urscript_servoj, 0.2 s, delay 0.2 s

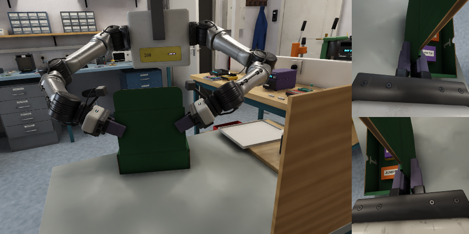R joints 66 34 -78 69 132 -60 -81, 613 -112 164, -7 86 -50, 100 7 -2, 6. L joints 64 34 -77 76 126 -50 -71, 602 77 164, 2 -87 -50, -100 -3 2, 6. Torso joints 339. Camera 1248 67 429, -94 -1 -34, 1 100 -5
servoj([1.1494, 0.5859, -1.3532, 1.1966, 2.3003, -1.0524, -1.4080]) # right
rq_move(238) # right
servoj([1.1224, 0.5908, -1.3492, 1.3351, 2.2020, -0.8749, -1.2448]) # left
rq_move(239) # left
set_torso([0.339])

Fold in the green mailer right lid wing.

servoj([1.1486, 0.5880, -1.3538, 1.2019, 2.2989, -1.0393, -1.3987]) # right
rq_move(255) # right
servoj([1.1203, 0.5998, -1.3530, 1.3578, 2.1944, -0.8584, -1.2300]) # left
rq_move(130) # left
